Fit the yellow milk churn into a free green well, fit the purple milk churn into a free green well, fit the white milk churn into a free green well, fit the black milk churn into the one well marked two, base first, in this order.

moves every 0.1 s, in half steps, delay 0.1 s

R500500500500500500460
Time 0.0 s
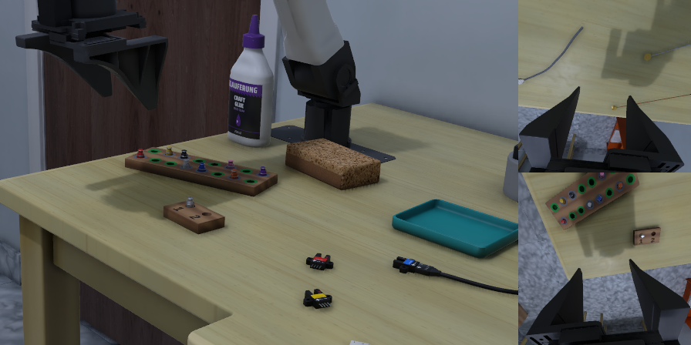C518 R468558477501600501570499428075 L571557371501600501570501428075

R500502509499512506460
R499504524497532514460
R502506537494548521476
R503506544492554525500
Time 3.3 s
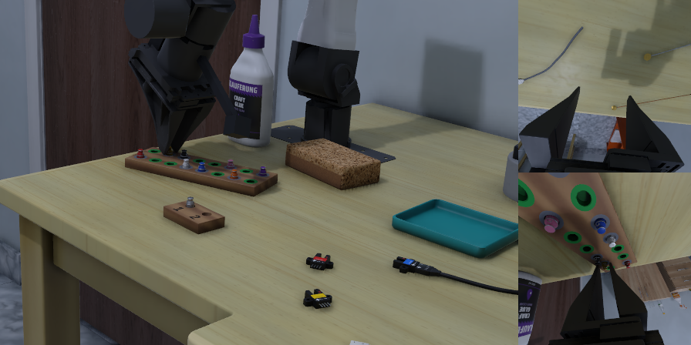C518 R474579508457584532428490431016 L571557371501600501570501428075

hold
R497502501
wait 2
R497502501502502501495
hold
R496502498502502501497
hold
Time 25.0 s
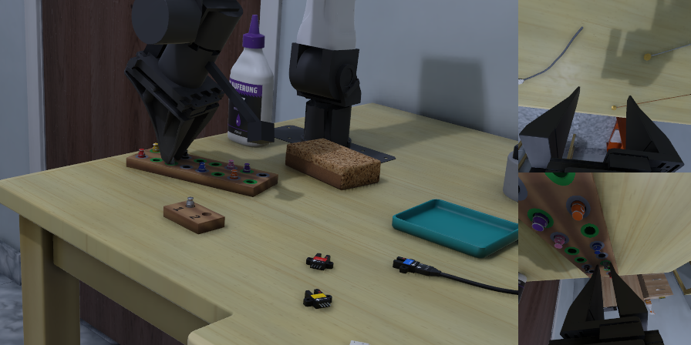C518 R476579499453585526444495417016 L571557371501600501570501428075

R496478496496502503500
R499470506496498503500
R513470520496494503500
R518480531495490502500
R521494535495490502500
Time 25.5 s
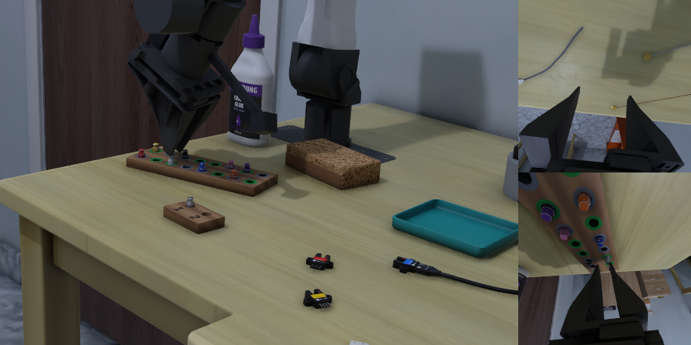C518 R477576500452584524446493416017 L571557371501600501570501428075

R515508528497492501500
R510516516501496498500
R504518506
hold
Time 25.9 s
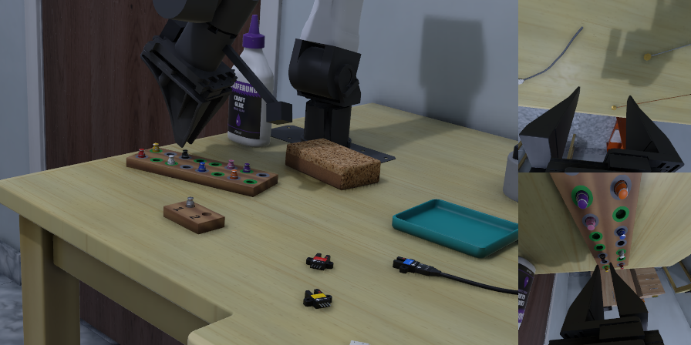C518 R479576505450584521450492414017 L571557371501600501570501428075

hold
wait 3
R500504500499502497500
R498504499498506499500
R498508499500510500500
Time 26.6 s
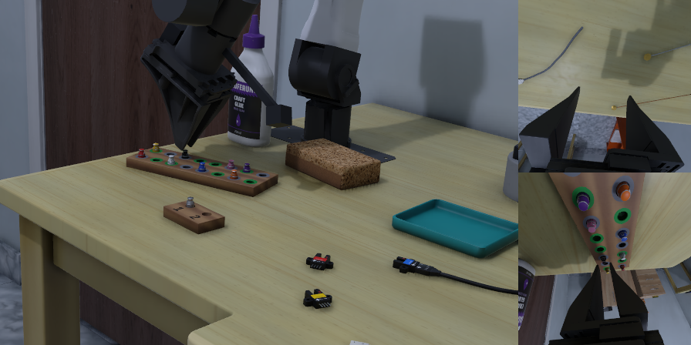C518 R479577505450584521450492414017 L571557371501600501570501428075

R497512501500514500500
R496514503501514498500
R497510501500510500500
R498506499500508500500
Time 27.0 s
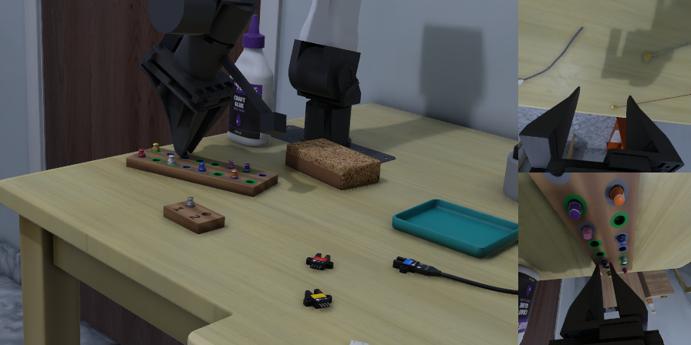C518 R479579505453585524444492418017 L571557371501600501570501428075

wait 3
R497500501
hold
hold
R497500501502502501495
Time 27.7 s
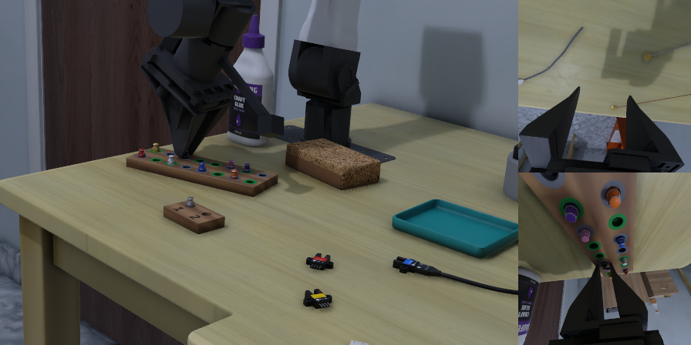C518 R479579505453585525442492419017 L571557371501600501570501428075

hold
R497500501500502500497
hold
R498500499500500500497
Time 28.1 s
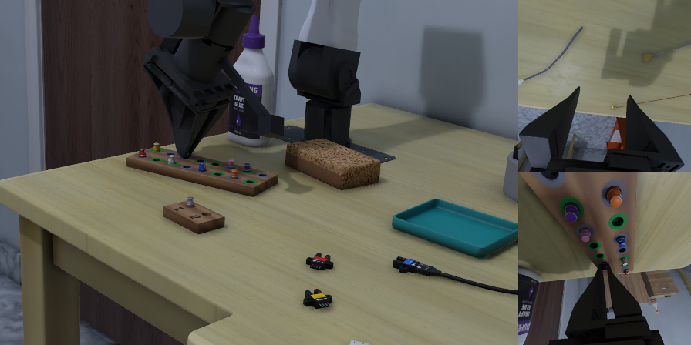C518 R479579505453585525442492419008 L571557371501600501570501428075

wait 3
R496492498499500502500
R496484496498500504500
R495468497
R496456496
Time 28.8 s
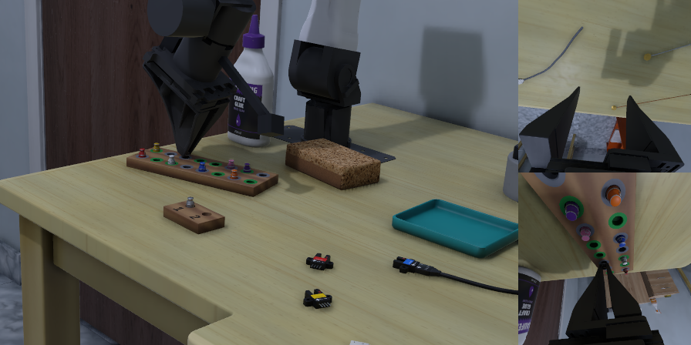C518 R479578505453585525442492419007 L571557371501600501570501428075

R503460477499498502500
R508476457500494500500
R511488436500492500500
R514494427500492500500
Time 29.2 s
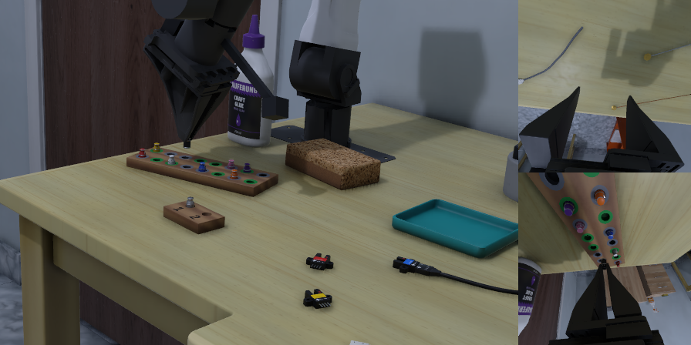C518 R480573502453585524443491418007 L571557371501600501570501428075

R516498414499492502500
R517498408499492502500
R518500406499492502500
R518498404499492502500
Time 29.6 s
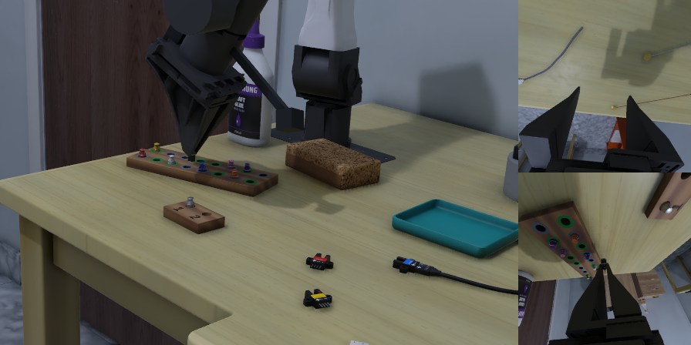C518 R484573484452585520448490415007 L571557371501600501570501428075

R519498407499492502500
R518498411501492503500
R515498420501492503500
R512498426501492503500
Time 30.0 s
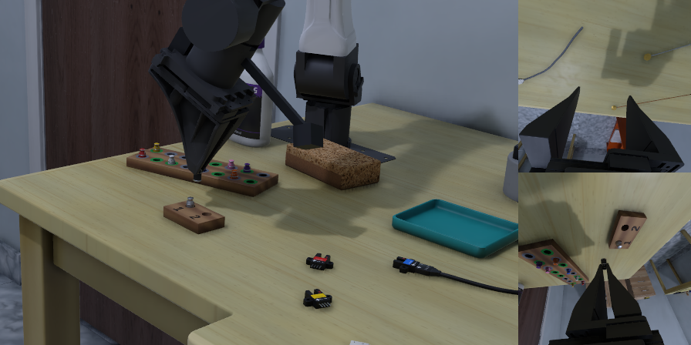C518 R487573467451585516452489413007 L571557371501600501570501428075

R509500437500490504500
R505504449500490504500
R507516472502492501500
R509524491504496497500
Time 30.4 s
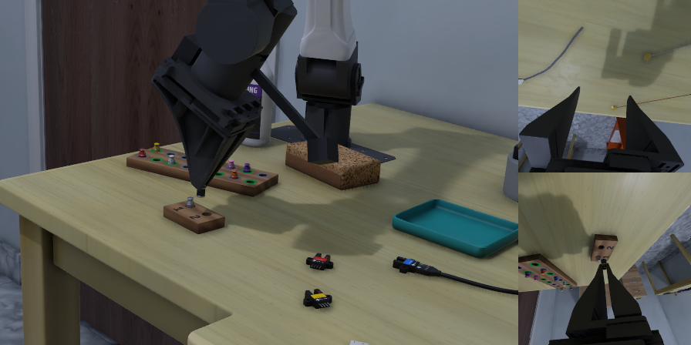C518 R489573457449585513457488410007 L571557371501600501570501428075

R508520497
hold
R506512501
hold
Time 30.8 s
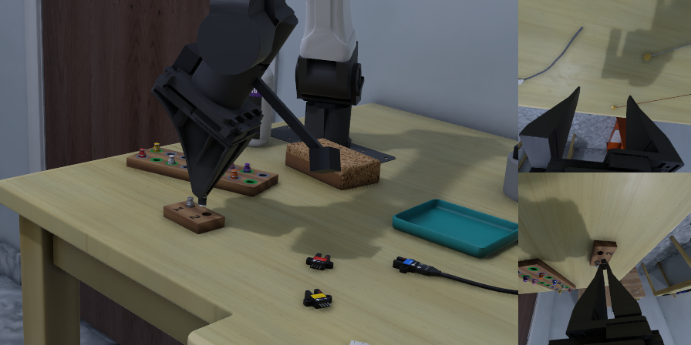C518 R489575456449585513458488410007 L571557371501600501570501428075

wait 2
R506506496499502497500
R507504495496504496500
R507508495498504495500
R508512497
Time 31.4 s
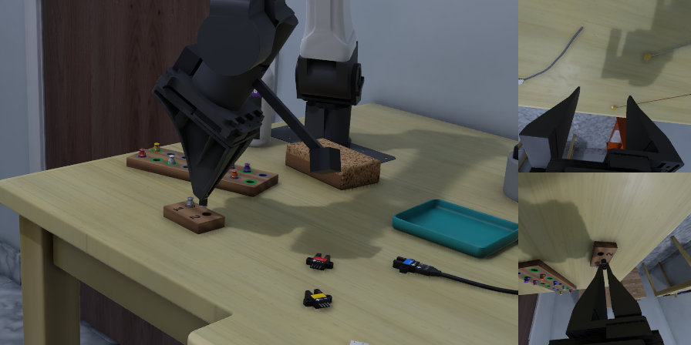C518 R489575456450586513457488411007 L571557371501600501570501428075

R506520501504502496500
R504524502506502496500
R504528502506504496500
R502526501504508497500
